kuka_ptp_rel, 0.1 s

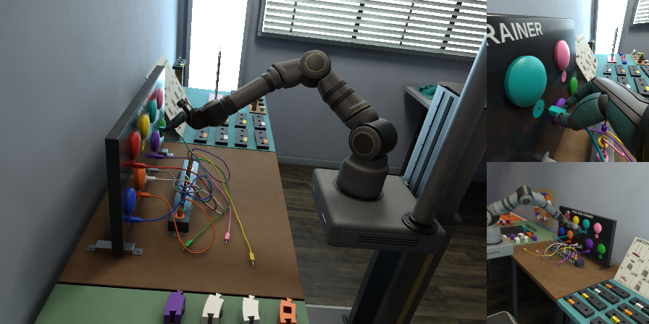R joints 47 53 52 92 61 -55 -9, 652 -182 217, 76 -1 -65, -1 -100 0, 2, tips 15 28 105, 13 47 106, 5 38 53. Torso joints 589. Base. Camera 488 941 734, -7 -88 -48, -99 2 12

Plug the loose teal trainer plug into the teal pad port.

PTP_REL {A1 -0.05, A2 0.00, A3 -0.05, A4 -0.05, A5 0.03, A6 0.02, A7 -0.02}
GRIP(0.0)
SET_thumb({thumb_x -0.9, thumb_y -3.9, thumb_z 1.9})
SET_index({index_x -1.0, index_y 3.9, index_z 1.9})
